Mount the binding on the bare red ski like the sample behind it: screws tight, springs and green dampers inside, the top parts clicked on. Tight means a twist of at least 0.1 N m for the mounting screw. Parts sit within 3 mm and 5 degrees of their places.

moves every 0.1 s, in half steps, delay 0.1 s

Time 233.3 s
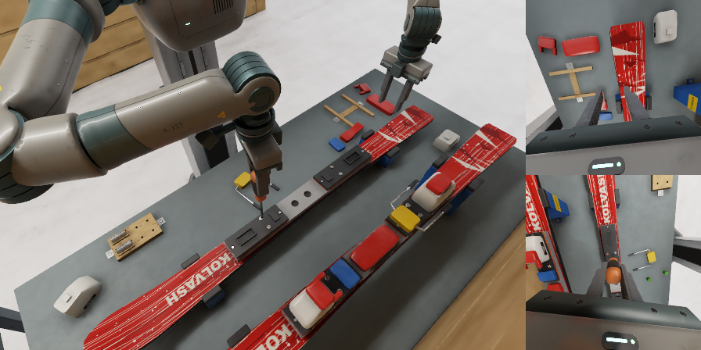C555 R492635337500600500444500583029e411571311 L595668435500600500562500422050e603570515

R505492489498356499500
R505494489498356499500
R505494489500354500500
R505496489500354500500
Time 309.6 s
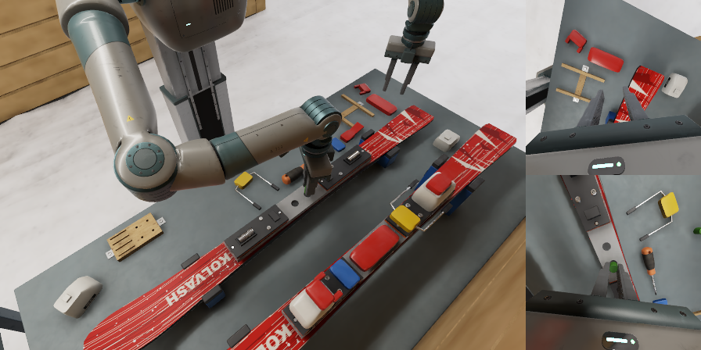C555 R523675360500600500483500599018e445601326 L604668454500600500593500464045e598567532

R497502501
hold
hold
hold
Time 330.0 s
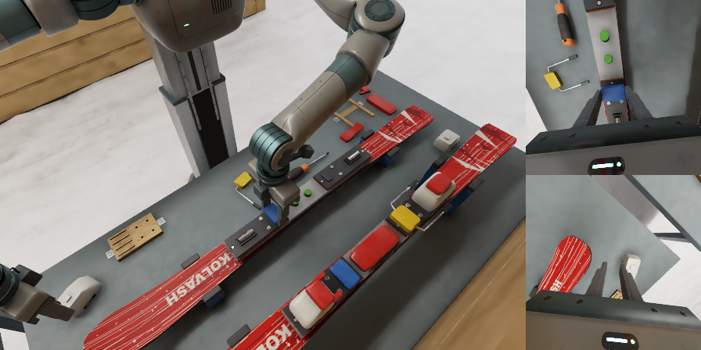C555 R384668281500600500408499538030e331567340 L499674341500600500561500421054e554584403

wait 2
L503502504
L503508504
L501510503
L500510504
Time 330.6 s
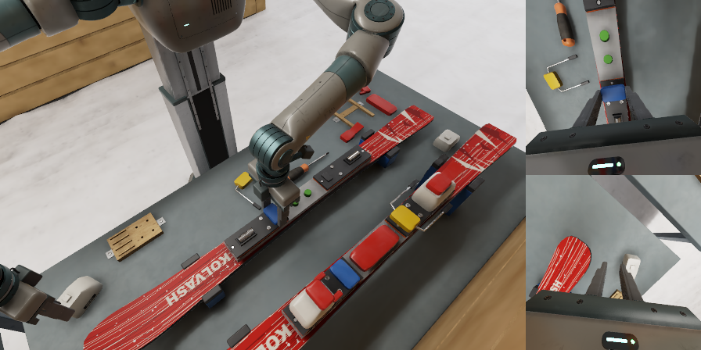C555 R384668281500600500408499538030e331567340 L499674341500600500561500421054e554584403

L498508504
L500506504
hold
L501500503
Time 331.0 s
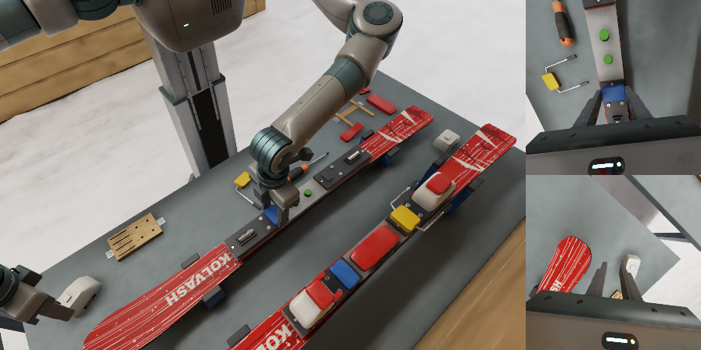C555 R384668281500600500408499538030e331567340 L499676341500600500561500421054e553586403

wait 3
L501506503
L500516504
L500524504
L500530504
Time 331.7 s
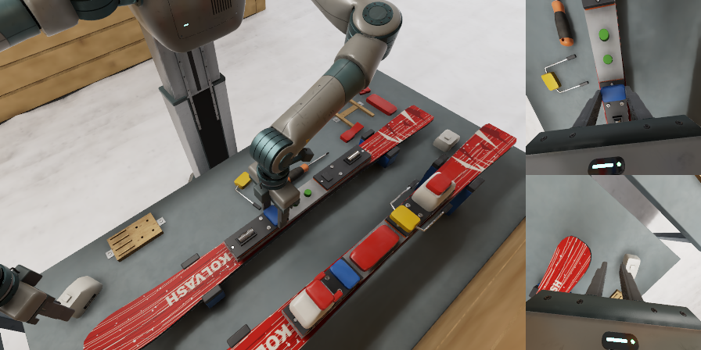C555 R384667281500600500408499538030e331567340 L499676341500600500561500421054e553586403

L500536504
L500536504
L500538504
L500536504
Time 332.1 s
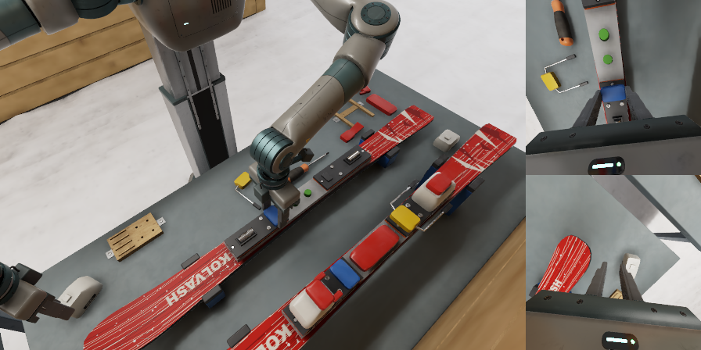C555 R384667282500600500408500538030e331567339 L499677341500600500562500421054e553587403

L500528504
L500516504
L500508504
L500500504
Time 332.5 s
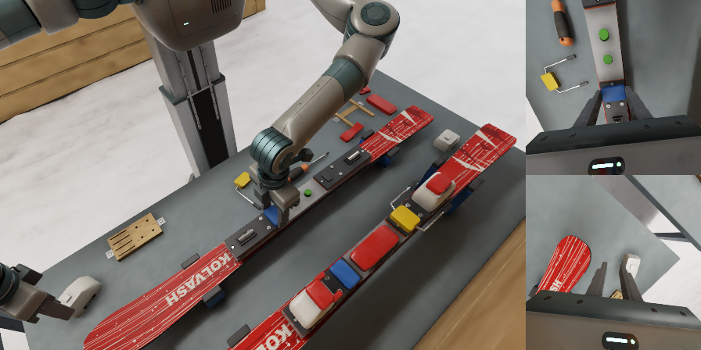C555 R384668282500600500408499538030e332567339 L499677341500600500562500421054e553587403

L500496504
L500494504
hold
L498492504
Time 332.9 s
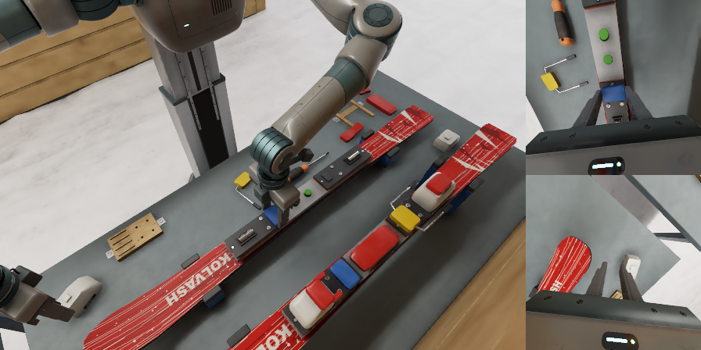C555 R384668281499600500408499538030e331567340 L499677341500600500562500421054e554587403

hold
hold
L498492504500500500512
Le494494495
hold
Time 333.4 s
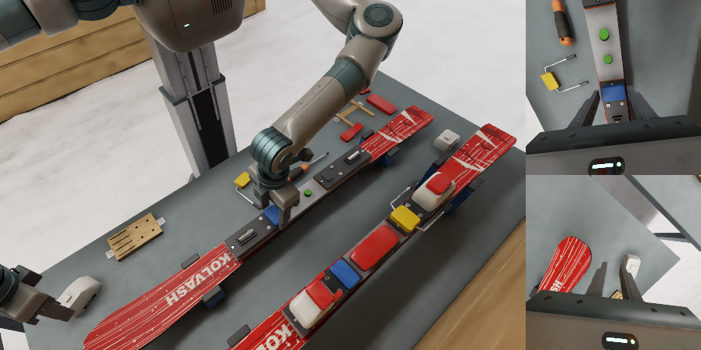C555 R384667281499600500408499538030e331567340 L499676341500600500562500421066e554586403

L503500504
L504492502
L504476502
L515464519500498500500
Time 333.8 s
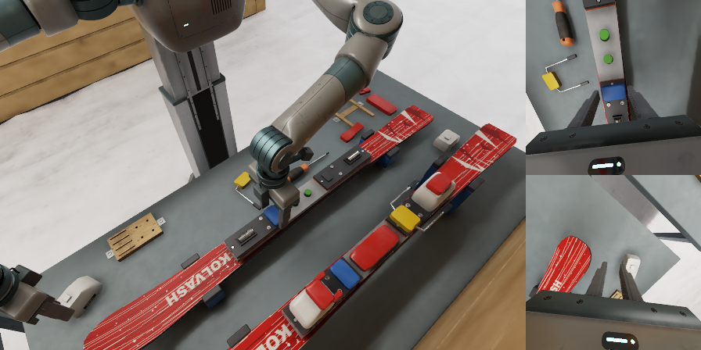C555 R384668281500600500408499538030e331567340 L499675341500600500562500421066e554585403

L537462550500496500500
L567470585500486500500e586476557
L590480615500474500500e607480581
L604490631502462501500e614484598
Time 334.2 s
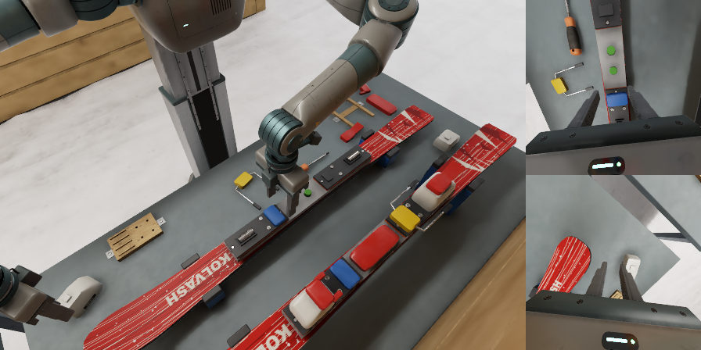C555 R384668281500600500408499538030e331567340 L506670349500600499565499424066e561582407

L608498637502456501500
L610504638502452501500
L609506640502452501500
L611508641502450501500
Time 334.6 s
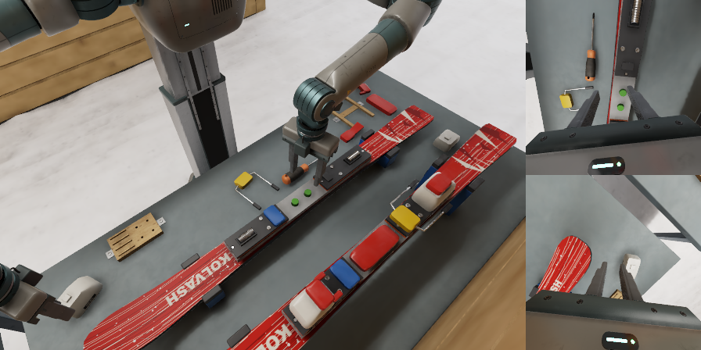C555 R384667281500600500408499538030e331567340 L524670370500600499582500442066e581580425

L610510642502452501500e581498646
L611510641503452499500
L609512640503452499500
L610512638501452498500
